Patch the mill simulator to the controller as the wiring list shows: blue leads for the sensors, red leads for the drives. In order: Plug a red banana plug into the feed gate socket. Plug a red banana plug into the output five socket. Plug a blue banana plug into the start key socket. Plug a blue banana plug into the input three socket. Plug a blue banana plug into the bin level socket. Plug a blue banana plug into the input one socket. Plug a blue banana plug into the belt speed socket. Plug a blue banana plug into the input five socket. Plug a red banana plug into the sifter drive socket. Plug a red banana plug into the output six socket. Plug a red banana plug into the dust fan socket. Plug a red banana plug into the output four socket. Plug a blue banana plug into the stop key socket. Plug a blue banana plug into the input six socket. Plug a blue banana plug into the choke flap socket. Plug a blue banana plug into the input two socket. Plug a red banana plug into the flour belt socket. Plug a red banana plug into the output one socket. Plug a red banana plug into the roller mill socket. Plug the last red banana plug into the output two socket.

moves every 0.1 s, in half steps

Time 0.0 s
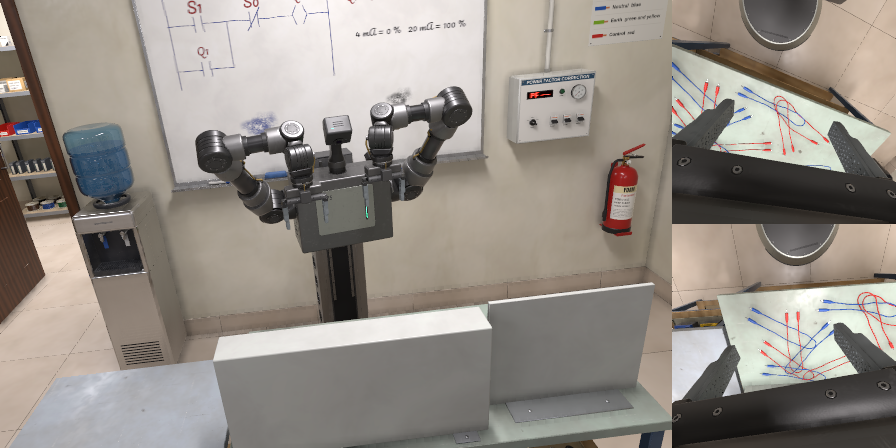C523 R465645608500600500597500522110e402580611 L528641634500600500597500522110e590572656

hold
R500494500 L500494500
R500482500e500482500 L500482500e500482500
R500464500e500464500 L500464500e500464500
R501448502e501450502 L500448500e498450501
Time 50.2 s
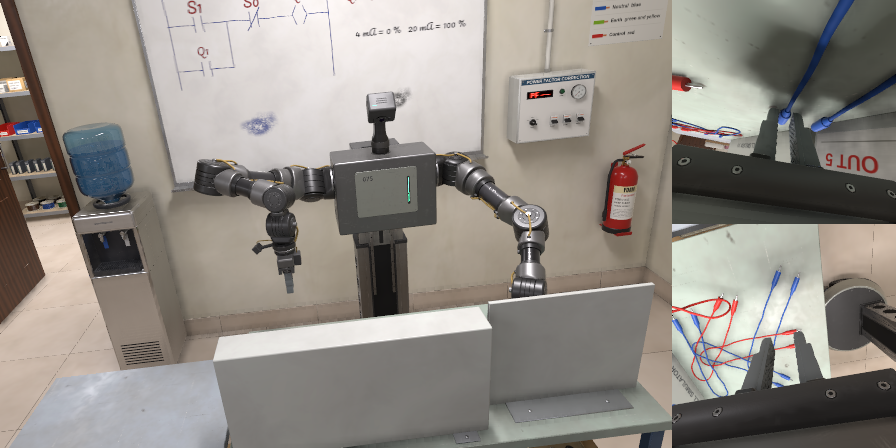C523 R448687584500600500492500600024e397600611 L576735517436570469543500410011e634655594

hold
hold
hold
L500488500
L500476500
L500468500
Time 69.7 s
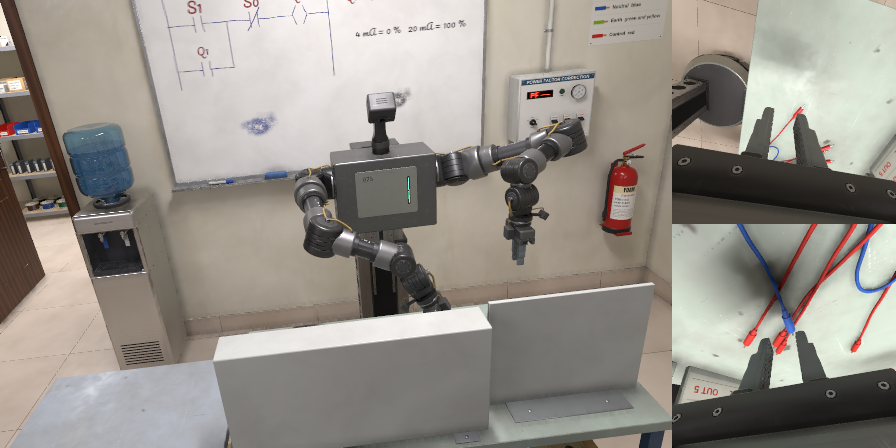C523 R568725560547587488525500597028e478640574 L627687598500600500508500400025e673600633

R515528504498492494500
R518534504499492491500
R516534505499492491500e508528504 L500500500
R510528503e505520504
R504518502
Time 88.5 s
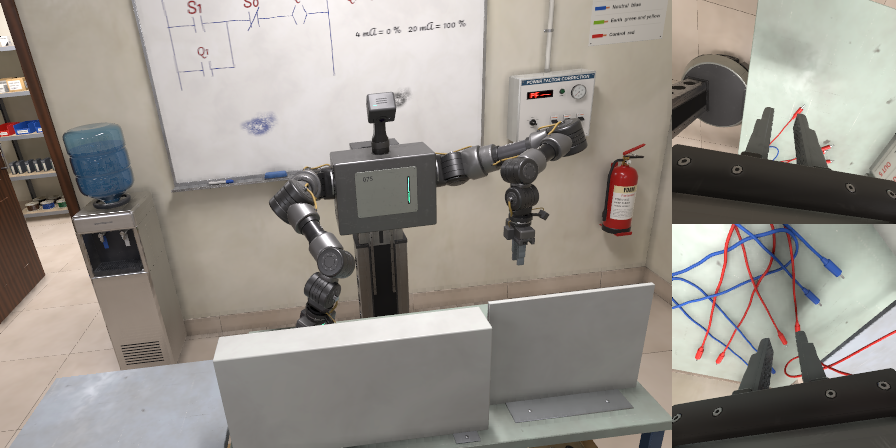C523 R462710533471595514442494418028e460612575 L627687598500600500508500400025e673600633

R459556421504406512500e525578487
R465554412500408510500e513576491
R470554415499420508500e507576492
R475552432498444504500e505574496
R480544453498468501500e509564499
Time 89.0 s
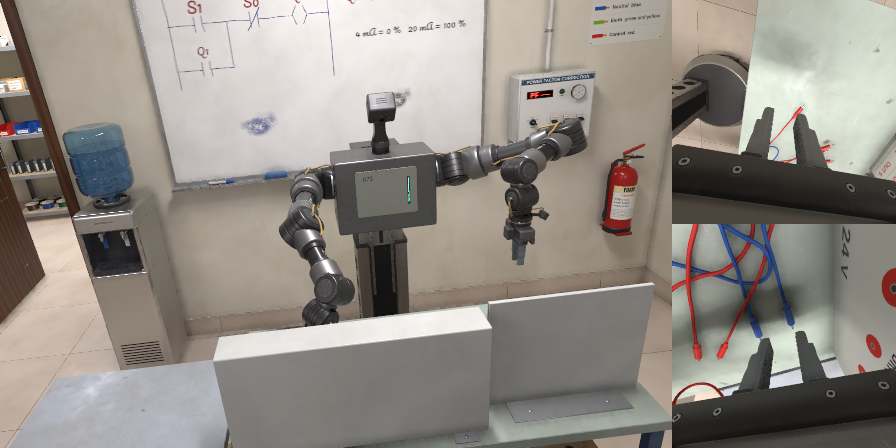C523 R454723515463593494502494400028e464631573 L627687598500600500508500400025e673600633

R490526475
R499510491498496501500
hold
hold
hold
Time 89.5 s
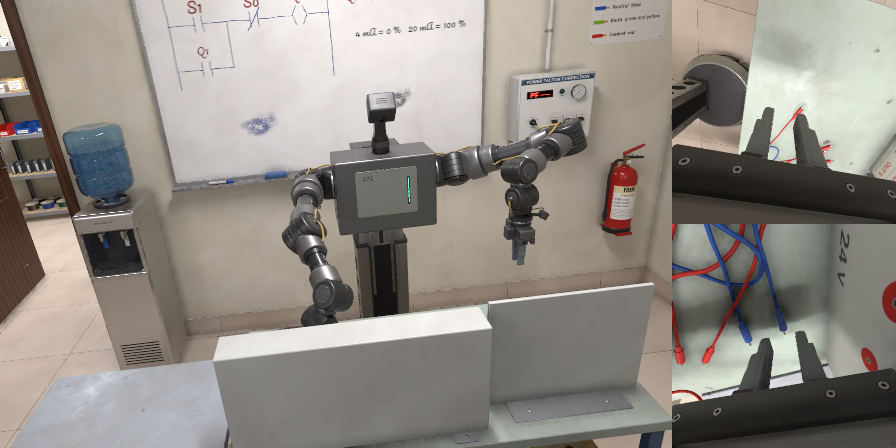C523 R453725513463592492506494400028e465636573 L627687598500600500508500400025e673600633

hold
R499508498499500498493
R497516500499502498500
R494532499
R494540499
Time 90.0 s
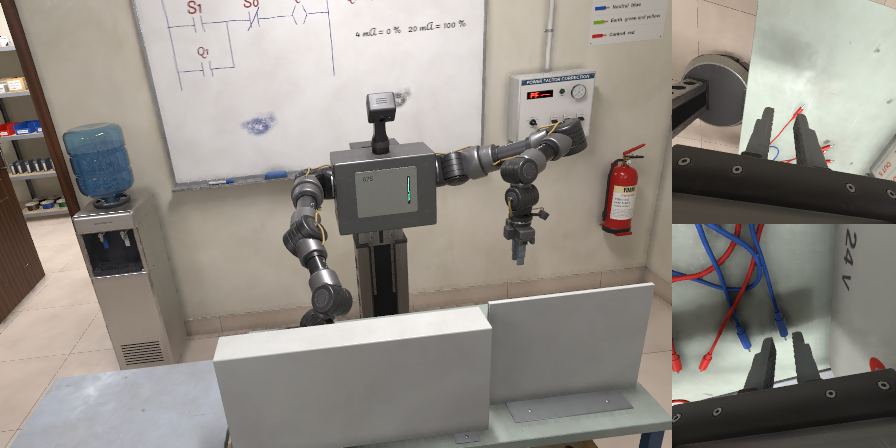C523 R452729513463593492505493400021e466639573 L627687598500600500508500400025e673600633

R493540498500502500500
R494532499
R500522500
R500512500
R500506500
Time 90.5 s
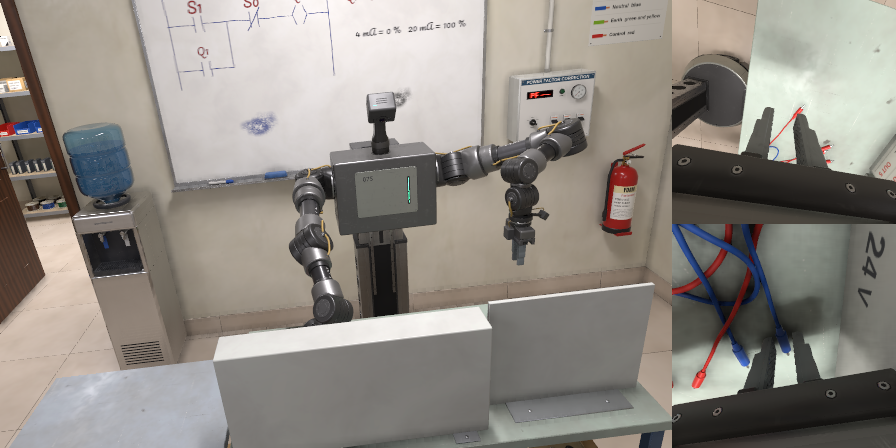C523 R452735512463593492504493400021e469646574 L627687598500600500508500400025e673600633

hold
hold
R500500500499500498479
hold
hold
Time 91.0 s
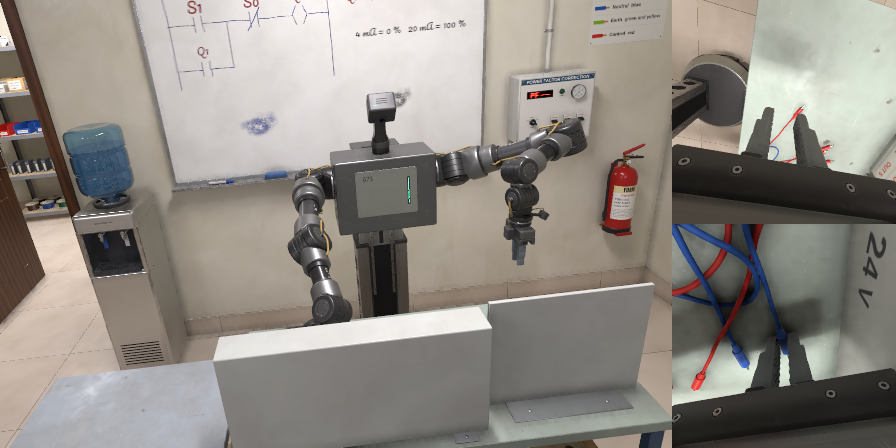C523 R452736512464593492504493400011e468646574 L627687598500600500508500400025e673600633

hold
hold
hold
R505454504501498502500
R515408507501496502500
R531366509500490500500
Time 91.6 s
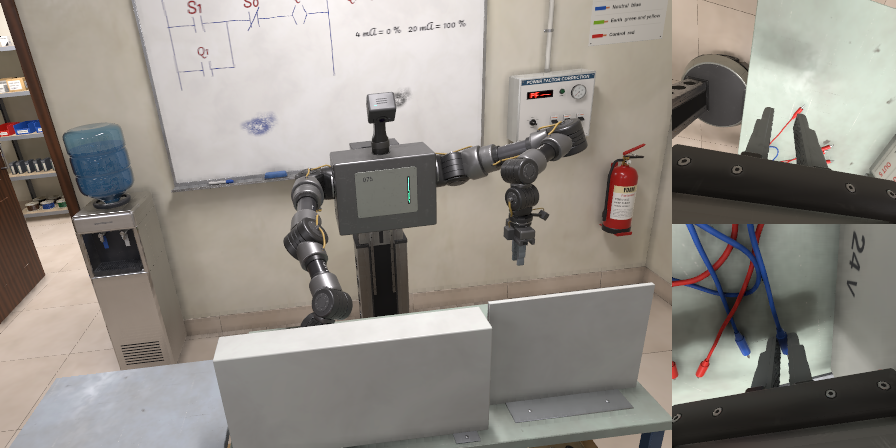C523 R453728513463593491506493400010e465638573 L627687598500600500508500400025e673600633

R546356519501484502500
R558348522501478504500
R568352525501474504500e504372519
R573354526499470506500e517372527
R577356528499468506500e528376534
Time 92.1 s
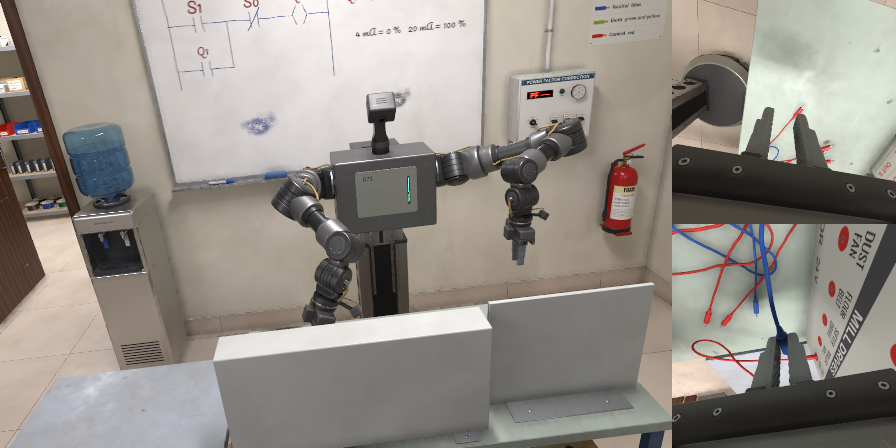C523 R467692518463591483525492403010e462607576 L627687598500600500508500400025e673600633

R578360529499466506500e538382542
R580358528499464506500e544384550
R582358527499462506500e552384561
R582358527498462507500
R580358528496464505500
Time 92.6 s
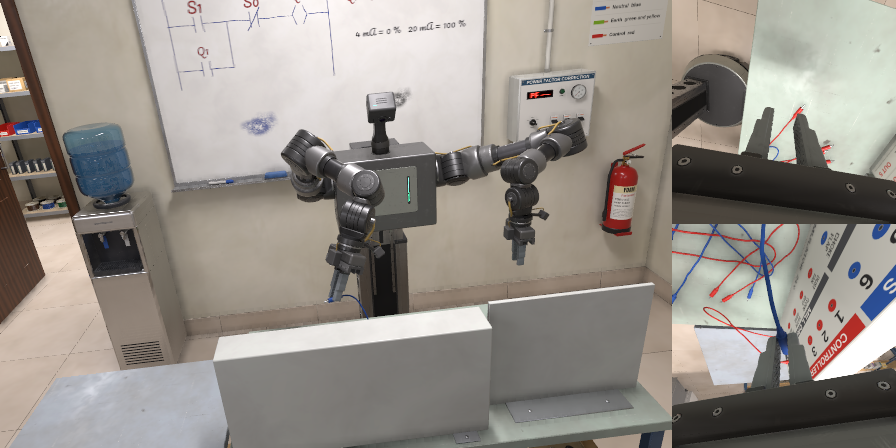C523 R486658524465589470553493416010e472579589 L627687598500600500508500400025e673600633

R576358526496464505500e548412576
R572356524496466505500e553416583
R570354525496466505500
R567354528497470502500
R564356530497474502500e561450584
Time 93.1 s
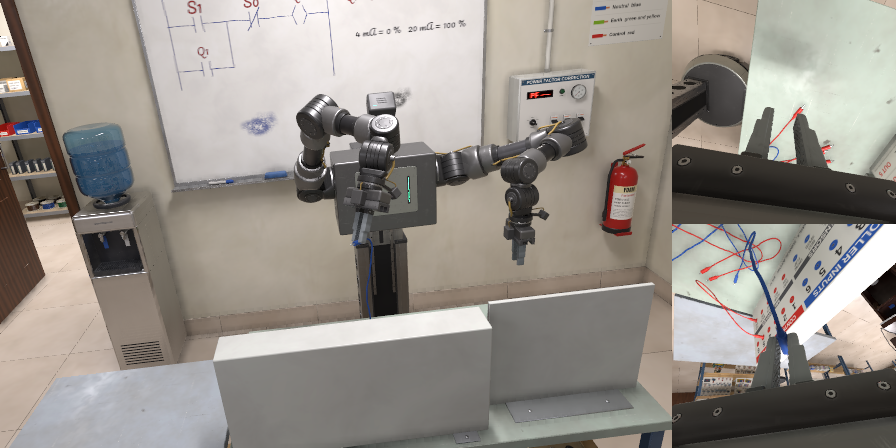C523 R504623531472587459575493435010e484560608 L627687598500600500508500400025e673600633

R559354534497480502500e574458587
R550360545497486502500e577470585
R533388575498502501500e559468591
R507436604500524500500e534466591
R470514608502550499500e499470560
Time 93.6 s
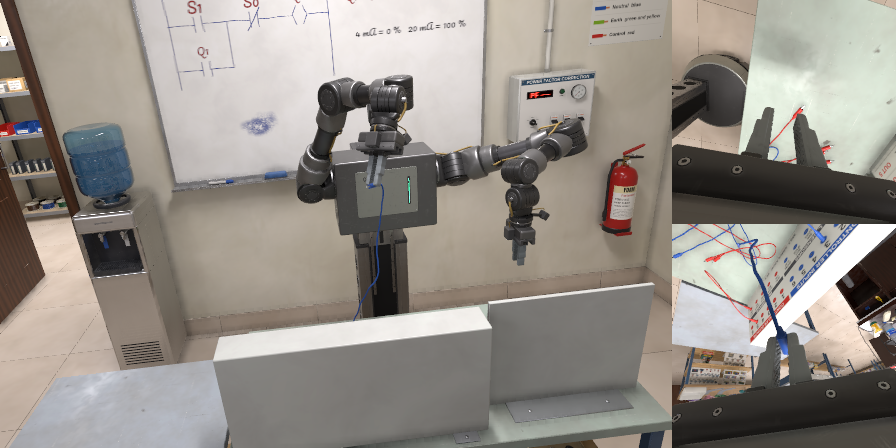C523 R515593546473585456578493438010e498550630 L628687598500600500508500400025e673600633

R442584594502568499500e477482519
R427632566503584498500e476504473
R426646541503594498500e488522442
R436650524504604495500e502542417
R447648519502608496500e502556404
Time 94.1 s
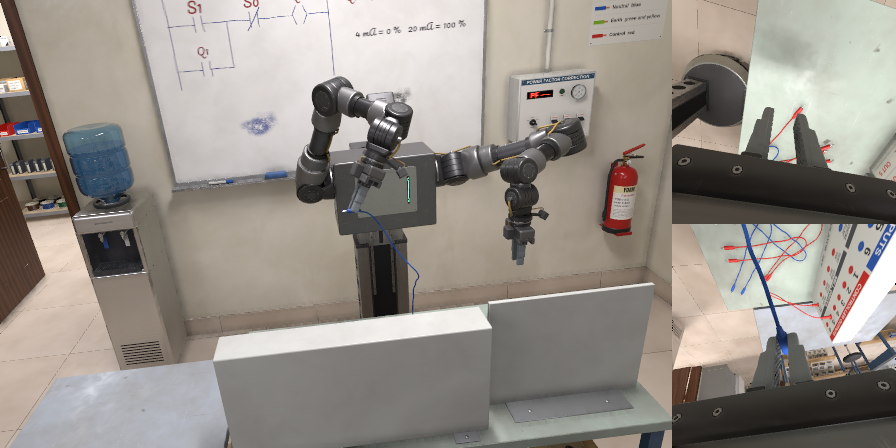C523 R500621562453587484519492402010e494552624 L627687598500600500508500400025e673600633

R462644513501608494500e499568397
R475638506499608496500e485574395
R491636501496608495500e469582394
R506634498495608494500e451588395
R523632498494608495500e435594401
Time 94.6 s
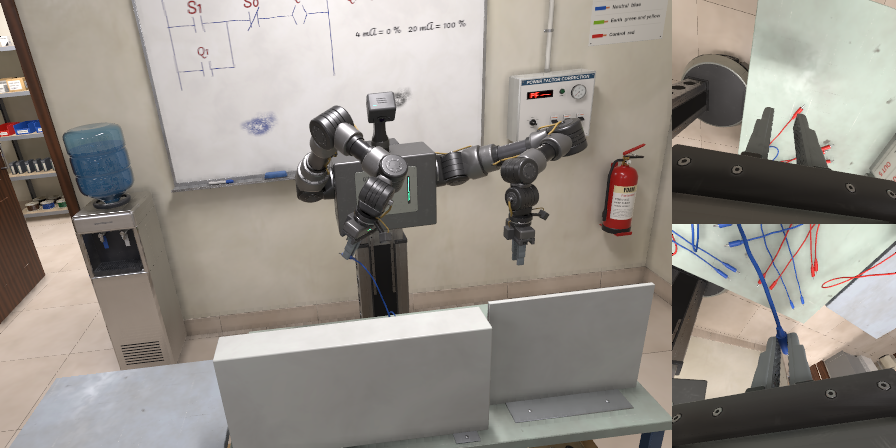C523 R495655563462589526433493426010e490571599 L627687598500600500508500400025e673600633

R539630499494608495500
R552630499493608498500
R560630501493608498500
R568630502493608500500
R577634503493608500500
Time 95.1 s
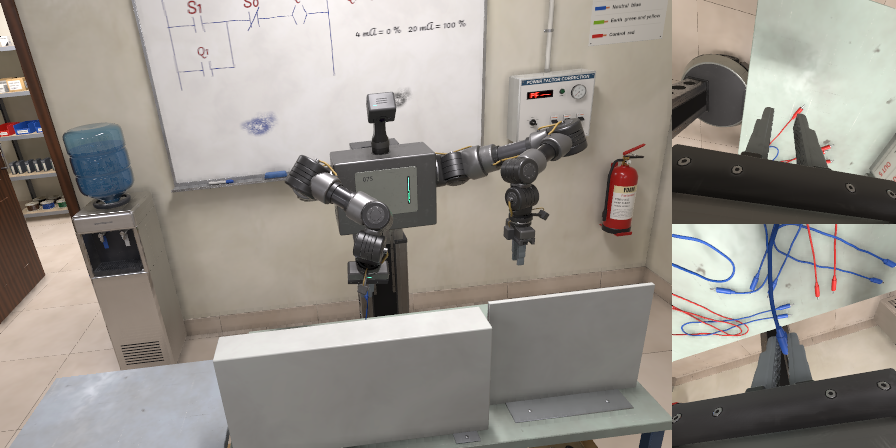C523 R507688563496591542401492508010e470600578 L627687598500600500508500400025e673600633

R582640507493606500500
R583640512493600500500
R579640517493590500500
R574632520496572501500
R564620523496546501500
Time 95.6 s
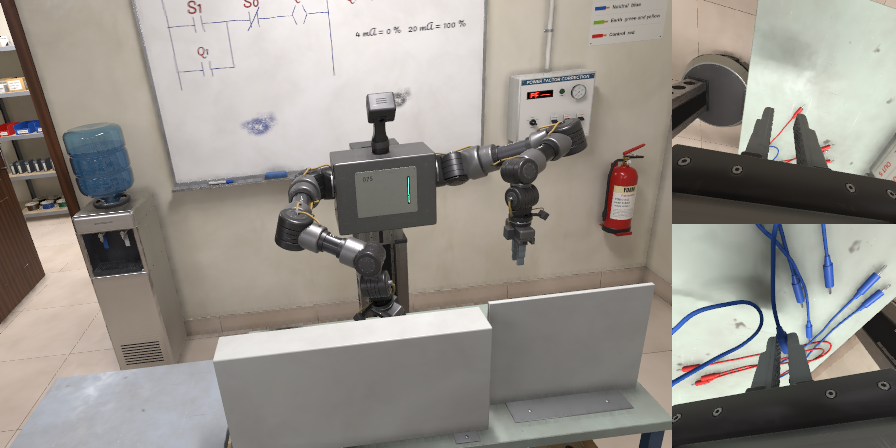C523 R526722567523592530436491577010e459635573 L627687598500600500508500400025e673600633

R550600521497520500516
R529560513
R514522505497500500500
hold
hold
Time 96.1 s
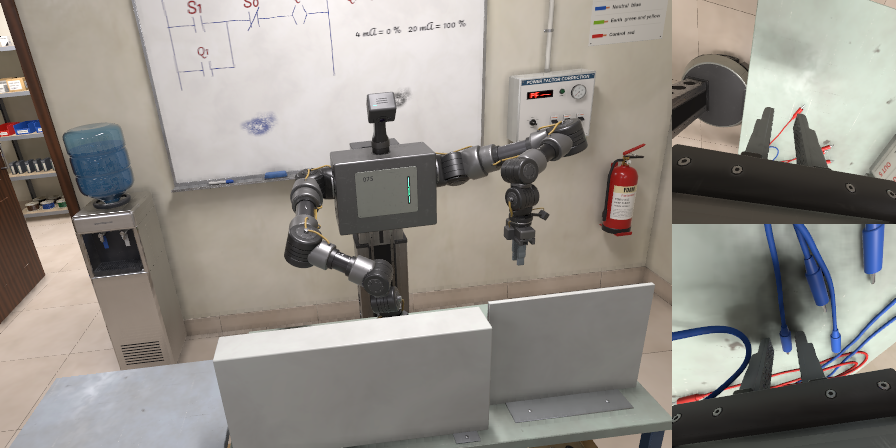C523 R533736569526593527444492582026e463646574 L627687598500600500508500400025e673600633

hold
R500500500
hold
hold
hold
R498498501501504492500
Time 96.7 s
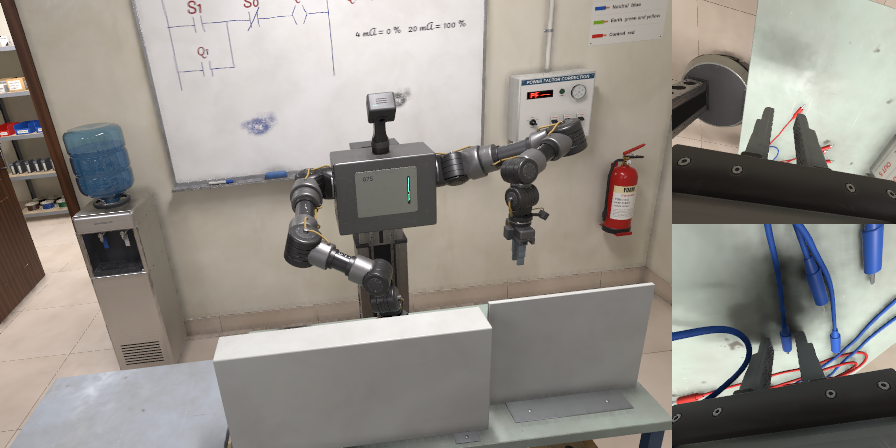C523 R533735569526593526444492582026e463646574 L627687598500600500508500400025e673600633

R498496501502508486500
R494498502504514478500
R494498502506516474500
R493502500505514476500
R497500500503510483500
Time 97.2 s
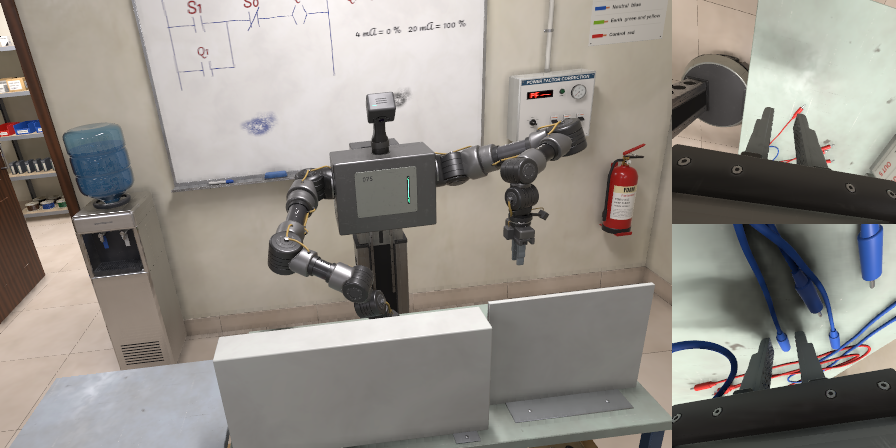C523 R532735570545586526452499588026e449652577 L627687598500600500508500400025e673600633

R500502500
hold
hold
R498500501500500500474
hold
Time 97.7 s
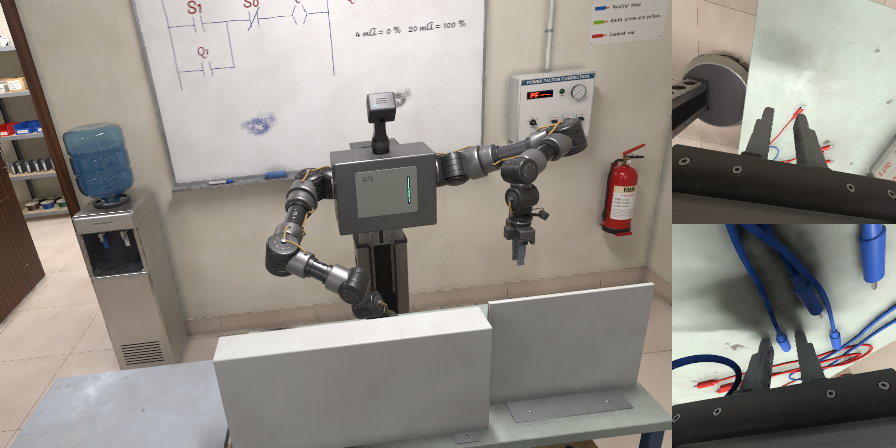C523 R532735570547585525453500588026e447653577 L627687598500600500508500400025e673600633

hold
hold
hold
hold
hold
hold
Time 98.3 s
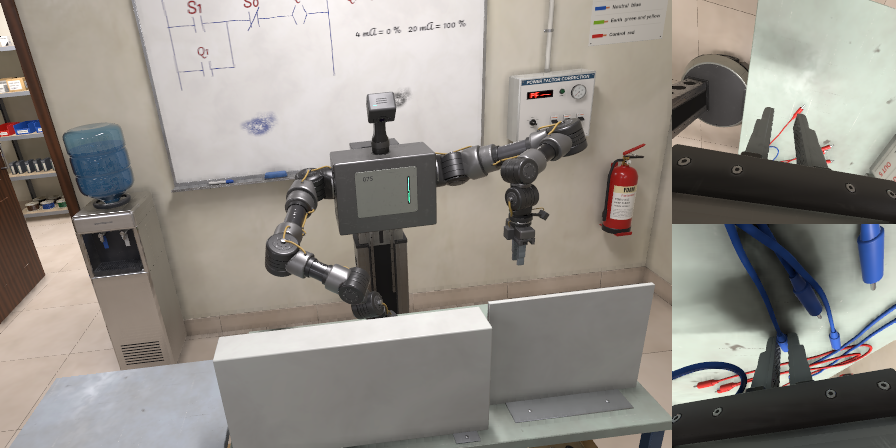C523 R532735570547585525453500588011e447653578 L627687598500600500508500400025e673600633

R498458497500498500500
R495414494e486440491
R492372486500494497500
R488362484502490499500
R484350475502494496500
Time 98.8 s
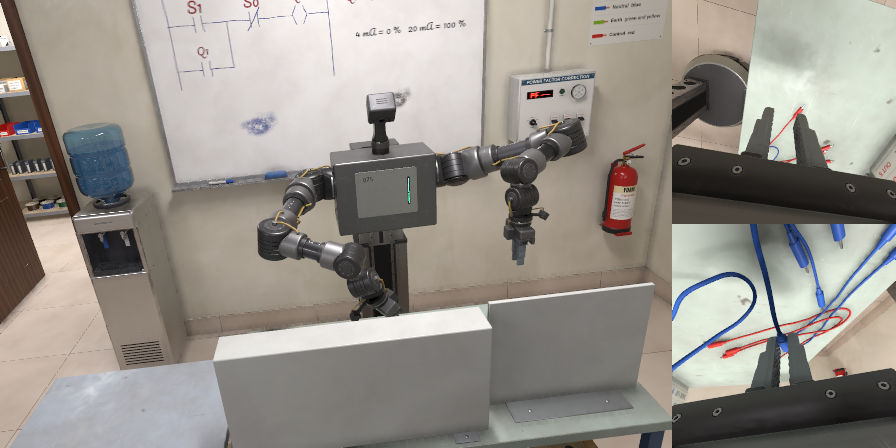C523 R530711567547584527450500586011e443640576 L627687598500600500508500400025e673600633

R483350470504506495500
R483350463504530495500e453422514
R483350460504550492500
R483352456503566490500
R480352453502574489500
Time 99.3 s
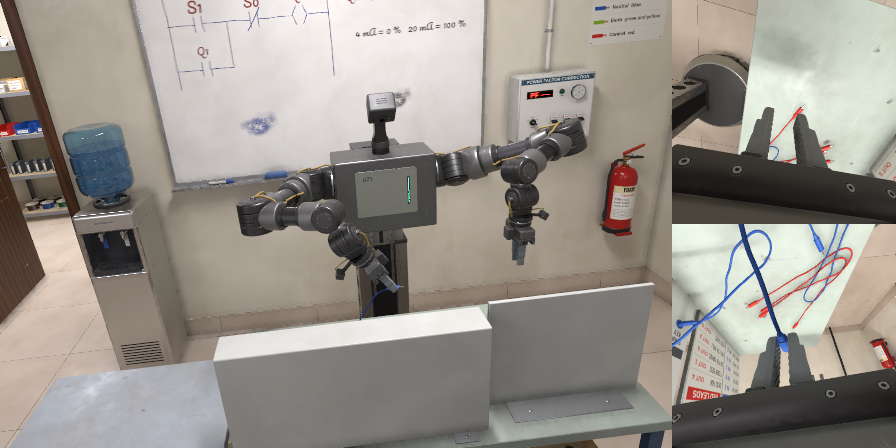C523 R526675557559580510483500599011e432622580 L627687598500600500508500400025e673600633

R479352448502578489500
R479354448500578490500e464432529
R478352449497578490500e478422528
R477350452496576491500e497410527
R477352455496572491500e512406526
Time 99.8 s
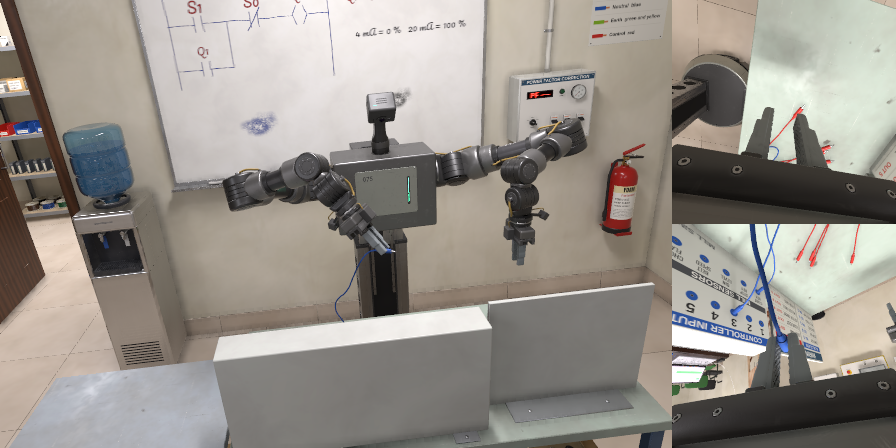C523 R520638545559575469547500589011e424606587 L627687598500600500508500400025e673600633

R478350457496564491500e523388535
R482350461495544494500e525384544
R488348469496522495500e529388550
R494348478495502496500e535406544
R503350483496490498500e547416540
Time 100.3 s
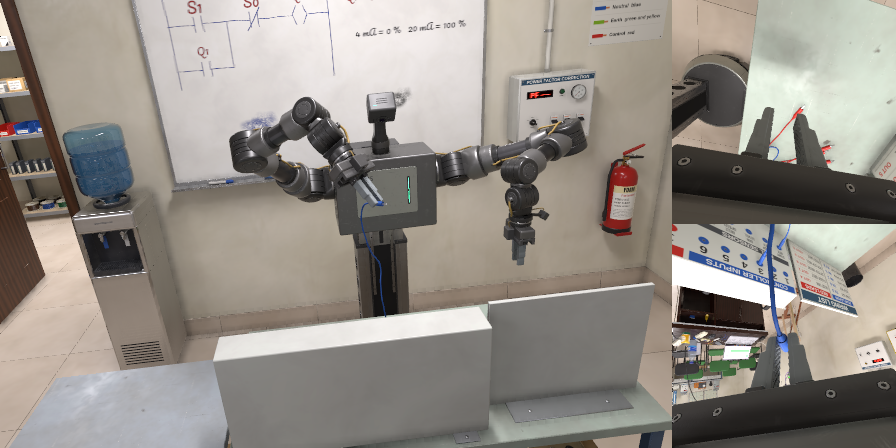C523 R517601537553571453566500575011e430579597 L627687598500600500508500400025e673600633

R526358496499488498500e569410544
R553374508499492498500e586414544
R591426533
R613488549
R608558550498502501500
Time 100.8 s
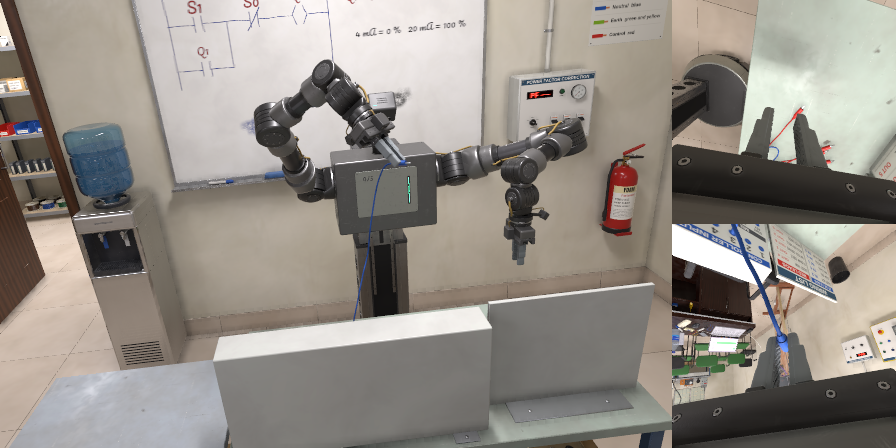C523 R535583544555570455563500578011e449564604 L628687598500600500508500400025e673600633

R584602538500506500500
R553632521503512500500e507546455
R525644507503518500500e503550456
R504650495504522502500e503554456
R491650487504526502500e507556455
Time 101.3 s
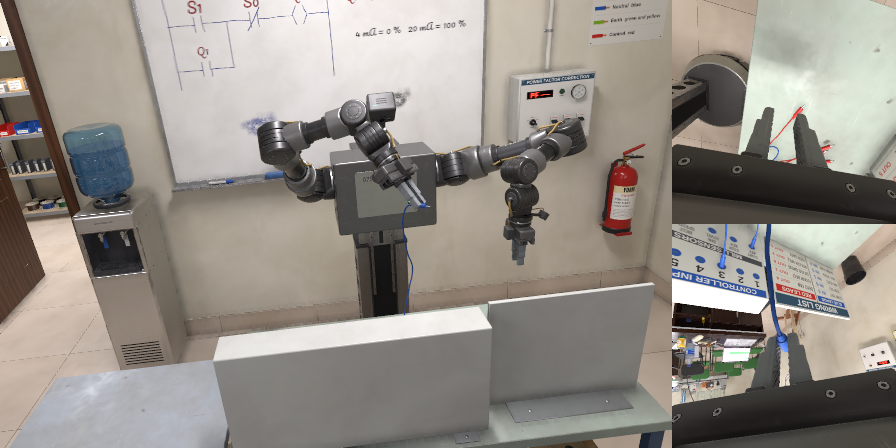C523 R544616546548571449573500568011e452574594 L627687598500600500508500400025e673600633

R480652480505532504500e514556458
R472650476505536504500e523556461
R469652471506538505500e533560461
R469648471506538505500e539562462
R472648471505540504500e543568461
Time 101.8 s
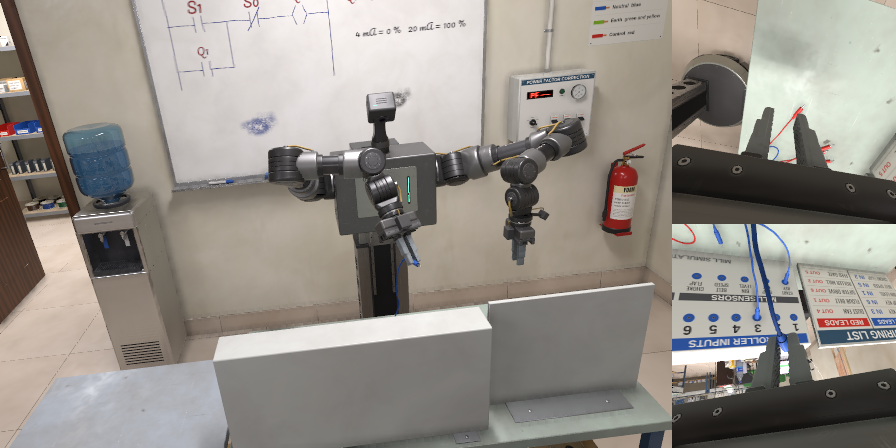C523 R538653540528576441590500543011e458589583 L627687598500600500508500400025e673600633

R472646471505538504500e546576464
R475646469506536501500e541612458
R477648465506534501500e531660455
R479646461506532501500e527658466
R480644453504526502500
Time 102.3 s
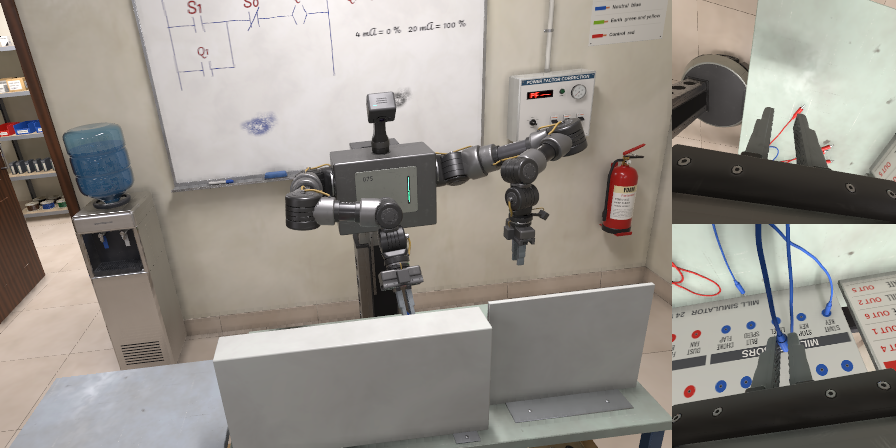C523 R532689531509579439599500515011e467619574 L627687598500600500508500400025e673600633

R486632441501520502500
R491620430500514500500
R495592422
R499560427500502500500e516538501
R501528450e516510501
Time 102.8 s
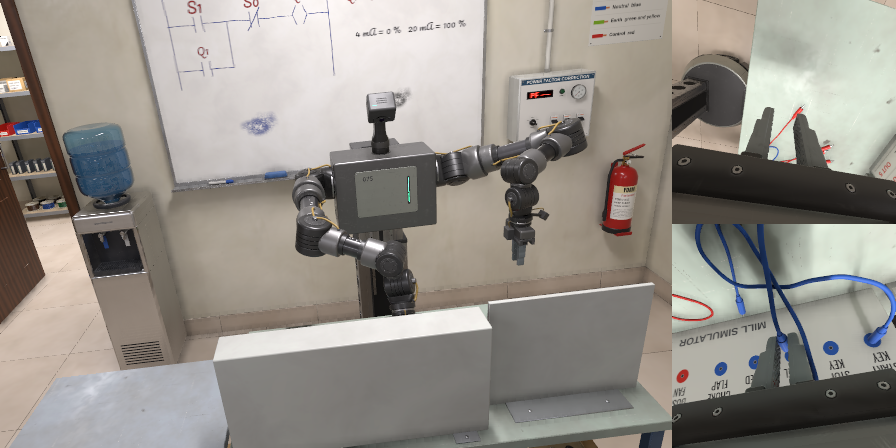C523 R530713514503580440600501506011e472638573 L627687598500600500508500400025e673600633

Re504500499
hold
R500496500
hold
hold
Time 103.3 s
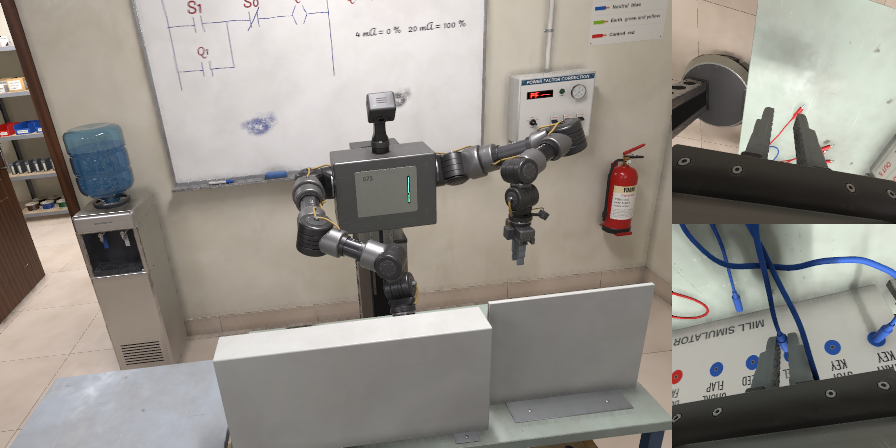C523 R530713513503580439600500506011e473638573 L627687598500600500508500400025e673600633

hold
R502498499
R502500493499500498500
R502502489
R501502487497500500500
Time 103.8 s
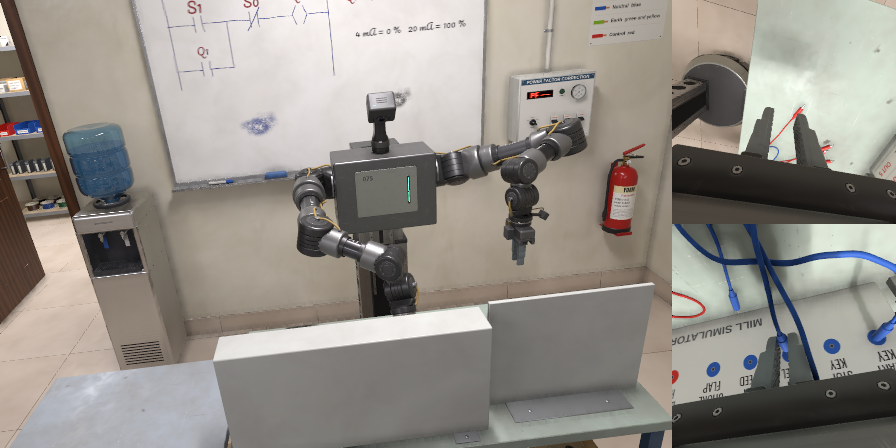C523 R531714512504579439600500506011e473638573 L627687598500600500508500400025e673600633

R501500487
R502500489
R502500489
R500500490
R499500488
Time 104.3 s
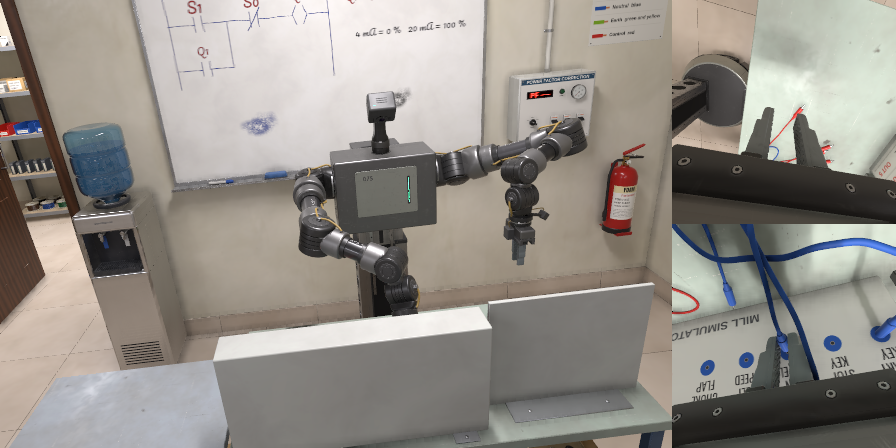C523 R531714509504579438600500506011e474639573 L627687598500600500508500400025e673600633

R499500488
R501498487
R501498487
R499500486
R501500484
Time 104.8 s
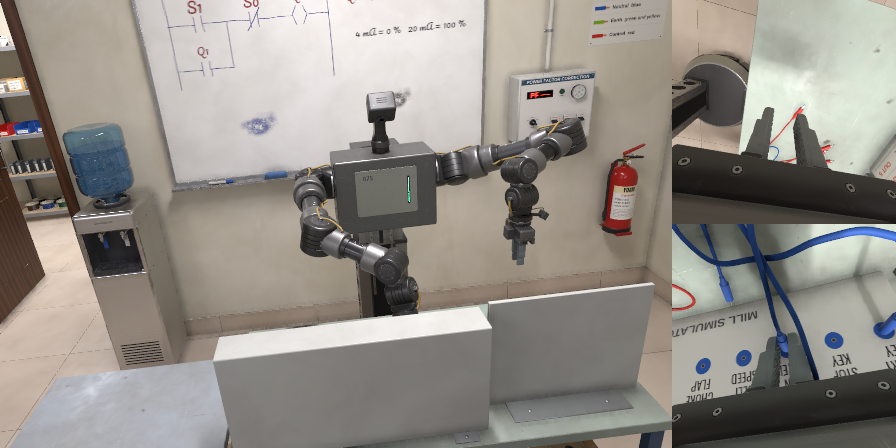C523 R531713506504579439600500506011e475639574 L627687598500600500508500400025e673600633

R501500484
R500500483
R500500480
R502500479
R500500480
